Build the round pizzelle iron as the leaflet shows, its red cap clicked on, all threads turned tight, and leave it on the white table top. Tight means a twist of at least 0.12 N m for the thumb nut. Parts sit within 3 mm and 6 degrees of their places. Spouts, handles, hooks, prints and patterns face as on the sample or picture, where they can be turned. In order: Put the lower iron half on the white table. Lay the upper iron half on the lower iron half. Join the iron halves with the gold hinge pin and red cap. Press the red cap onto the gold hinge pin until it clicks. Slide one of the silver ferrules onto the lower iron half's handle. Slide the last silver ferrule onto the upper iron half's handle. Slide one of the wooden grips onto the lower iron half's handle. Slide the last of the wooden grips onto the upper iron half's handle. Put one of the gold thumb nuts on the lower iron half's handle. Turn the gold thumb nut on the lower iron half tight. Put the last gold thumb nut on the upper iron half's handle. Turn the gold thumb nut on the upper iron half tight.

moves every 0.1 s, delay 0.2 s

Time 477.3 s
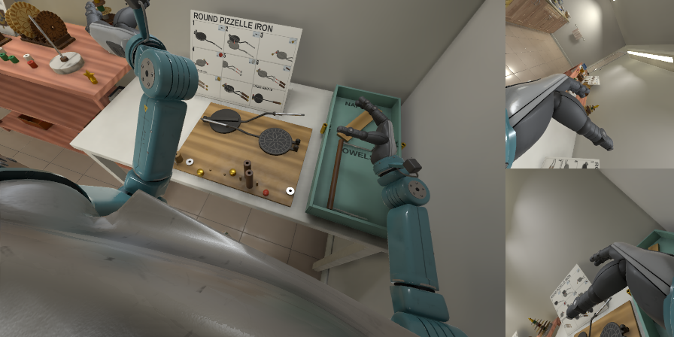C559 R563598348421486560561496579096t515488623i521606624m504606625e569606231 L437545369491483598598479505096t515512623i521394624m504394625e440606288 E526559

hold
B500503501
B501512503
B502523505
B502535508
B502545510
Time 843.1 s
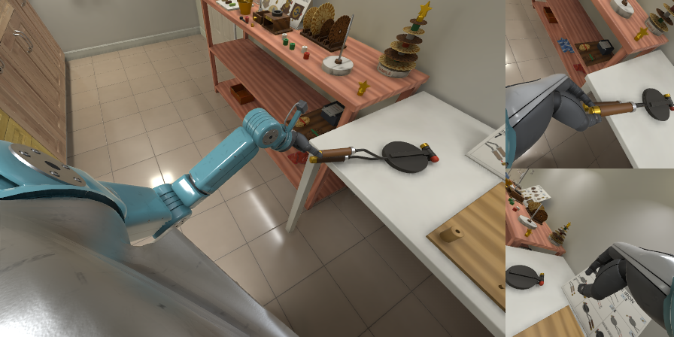C552 R631557303521587545536450579012t515528624i515567626m506544574e603583217 L545613353585550481511448415007t516470624i516440625m507455564e451604302 E538552

L500499498518500502500
L500500498518500502500
L500500498519500502500
L501500498518500502500
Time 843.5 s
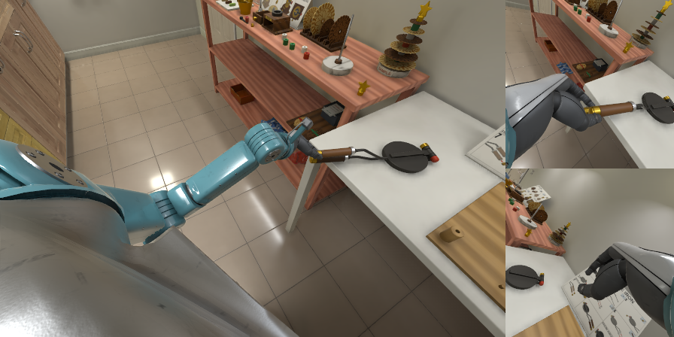C552 R631557303521587545536450579012t515528624i515567626m506544574e603583217 L545613352583556495513472405007t516470624i516440625m507455564e448606299 E538552

L501500498512500502500
L500500499
hold
hold
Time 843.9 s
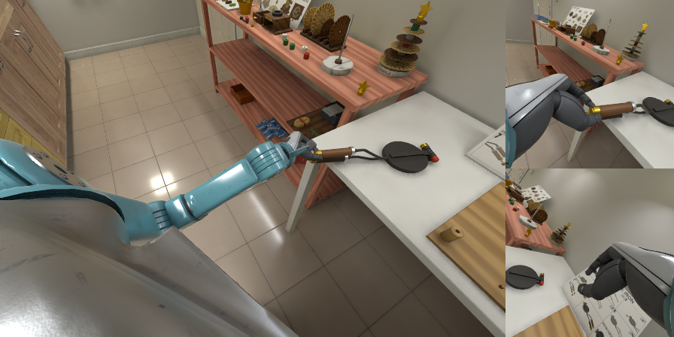C552 R631557303521587545536450579012t515528624i515567626m506544574e603583217 L546613352581558508513496401007t516470624i516440625m507455564e447608294 E538552

L500500499508500501500
L500500499516500502500
L500500498519500502500
L500501498518500502500
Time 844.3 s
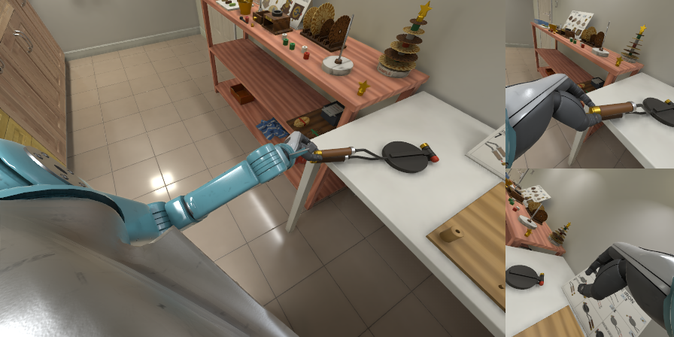C553 R631557303521587545536450579012t515528624i515567626m506544574e603583217 L545613352580558511513501401007t516470624i516440625m507455564e447608293 E538552

L500501498518500502500e497503488
L500501498519500502500
L500501498519501502500
L500501498519500502500
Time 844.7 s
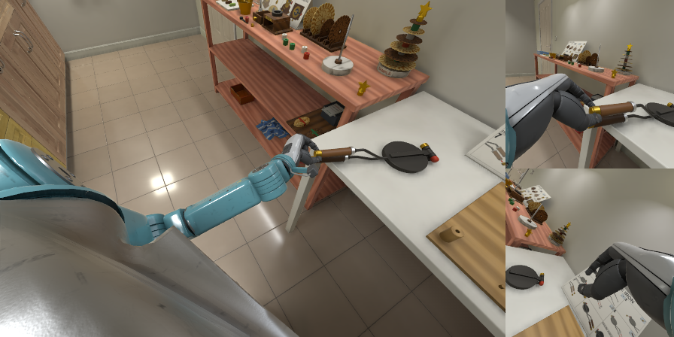C552 R631557303521587545536450579012t515528624i515567626m506544574e603583217 L545613352578555529512532406007t516470624i516440625m507455564e445610286 E538552

L500501498519500503500e501503488
L500501498519500503500e498501497
L500501499519500502500
L500501499517500502500
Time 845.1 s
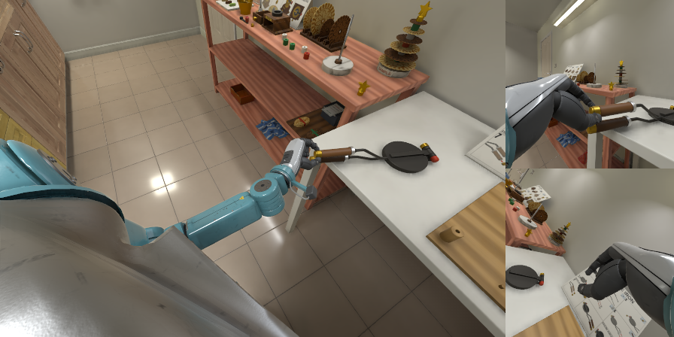C552 R631557303521587545536450579012t515528624i515567626m506544574e603583217 L546613352577549541511554416007t516470624i516440625m507455564e446611281 E538552

L500501499511500502500
hold
L500500500
hold
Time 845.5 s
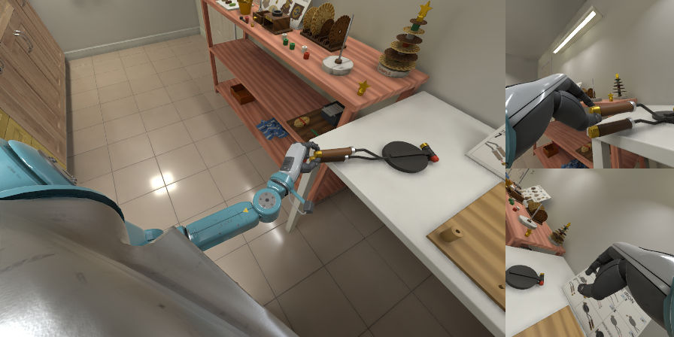C552 R631557303521587545536450579012t515528624i515567626m506544574e603583217 L546613352575541552508572431007t516470624i516440625m507455564e446611280 E538552

hold
hold
hold
L500501500508500501500
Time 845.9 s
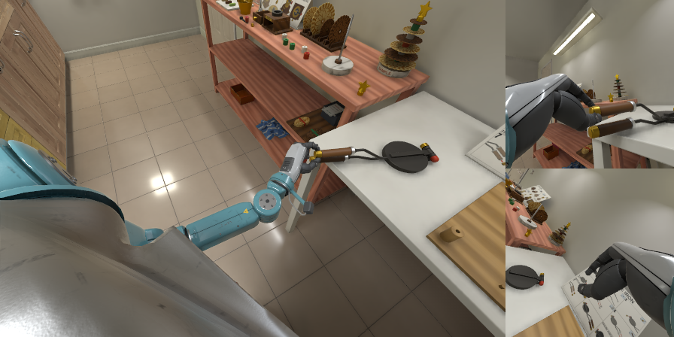C552 R631557303521587545536450579012t515528624i515567626m506544574e603583217 L546613351575541552508572431007t517470624i516440625m507455564e446611280 E538552

L500502499515500502500
L500502499518501502500
L500502499518501502500
L500501499512500501500
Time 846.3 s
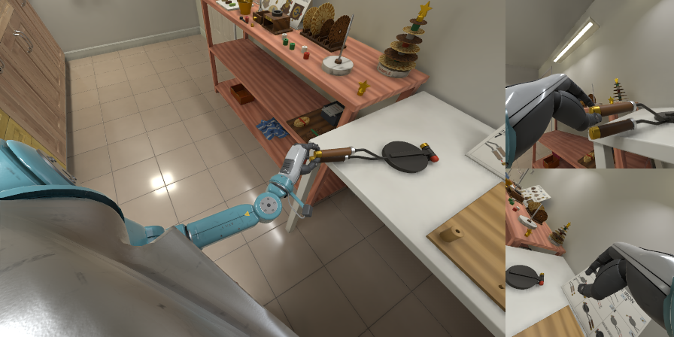C552 R631557303521587545536450579012t515528624i515567626m506544574e603583217 L546613352575536556507579439007t517470624i516440625m507455564e445611283 E538552

hold
L500500500
hold
hold
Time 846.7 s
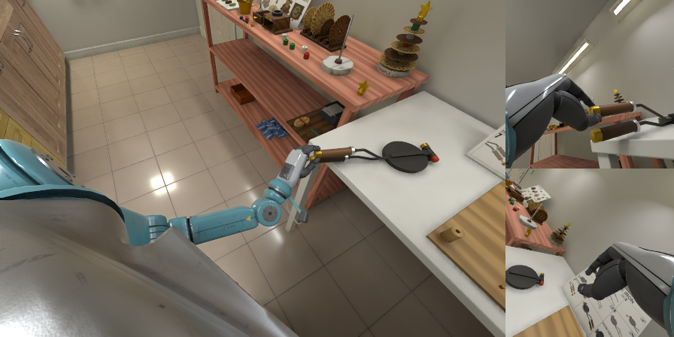C552 R631557303521587545536450579012t515528624i515567626m506544574e603583217 L546613351574527561506589454007t517470624i516440625m507455564e444609288 E538552

Lt503462482m500500499
Lt501480493i504521492
Lt501500500i500501500m500500501
L500500500499500500500t500501500i499499500m500500501
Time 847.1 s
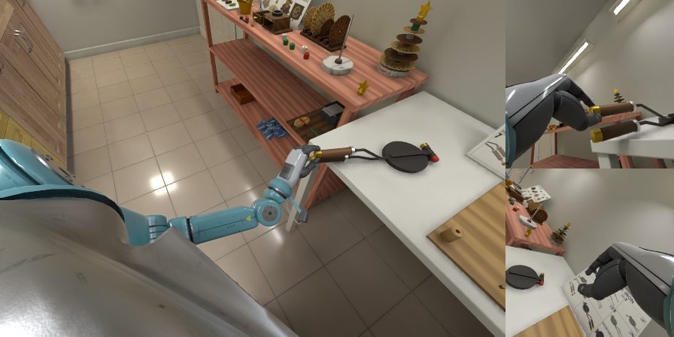C552 R631557303521587545536450579012t515528624i515567626m506544574e603583217 L546613351574527561506589454007t516470624i516440625m507455563e444609288 E538552

Lt500501500i498499500
L501500500499500500500t500501499i499499499
L501500500498500500500t500502499i500498499
L500499501489500499500t499507500i499491499m500500502
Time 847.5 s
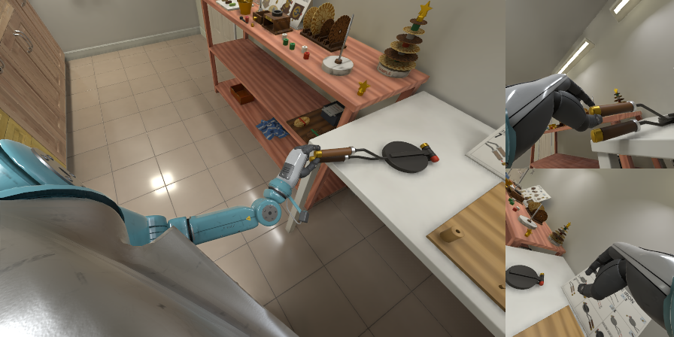C552 R631557303521587545536450579012t515528624i515567626m506544574e603583217 L545613351574528561506588453011t517472624i516437626m507455564e444610287 E538552

L500499502475500497500i499491500m500503504
L500497503468500496500t499503501i500494500m500502507
L499495502471500495500i500499500m499501507e508503481
L499496502472500495500i500501500m499499505e497498511
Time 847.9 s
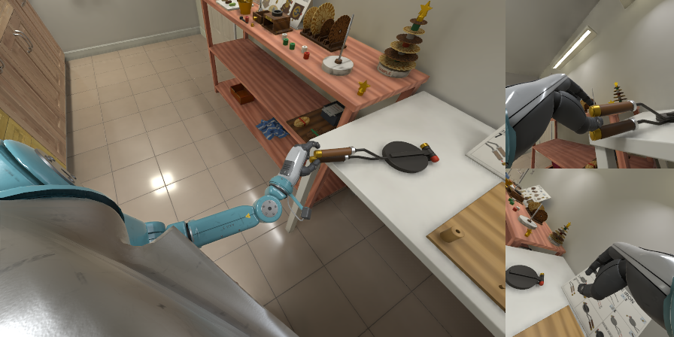C552 R631557303521587545536450579012t515528624i515567626m506544574e603583217 L546613352575540553508574433020t516478624i515429625m507457567e447612278 E538552

L499500504468500496500t500499500m500499503e493495529
L500501504462500496500e497493534
L501501503457500496500e503490536
L500501504453500495500
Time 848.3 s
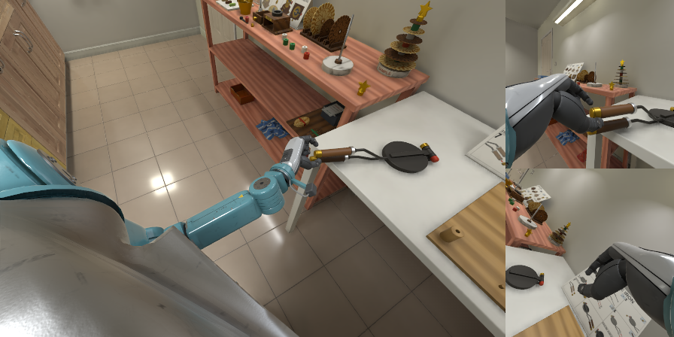C552 R631557303521587545536450579012t515528624i515567626m506544574e603583217 L545612352578551536512543411020t516478624i515429625m506457573e446611282 E538552

L500502504450500494500
L500503504448500494500
L500503503448500494500
L500501501460501495500
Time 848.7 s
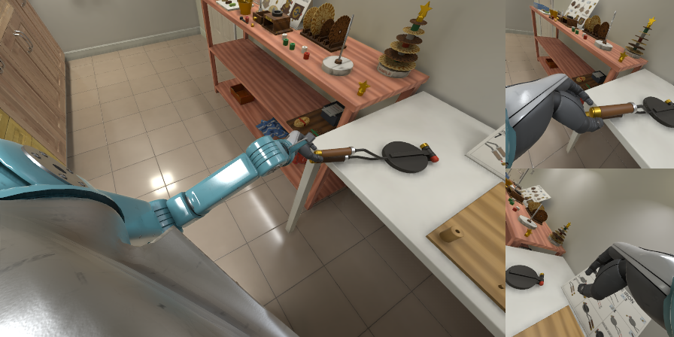C552 R631557303521587545536450579012t515528624i515567626m506544574e603583217 L546613353583556499514478403020t516477624i515429625m507457574e449607296 E538552

L500500500480501497500
hold
hold
hold
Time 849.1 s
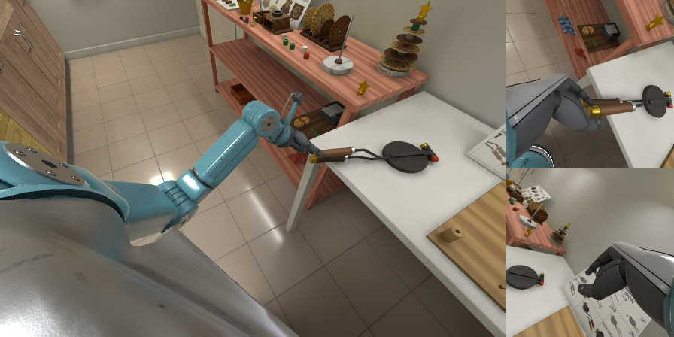C553 R631557303521587545536450579012t515528624i515567626m506544574e603583217 L545613353586541470510429430020t516477624i515429625m507457574e455603304 E538552

hold
Lt499497500i500503500
Lt499495500i500505500
Lt500495500i500505500
Lt500495500i500505500
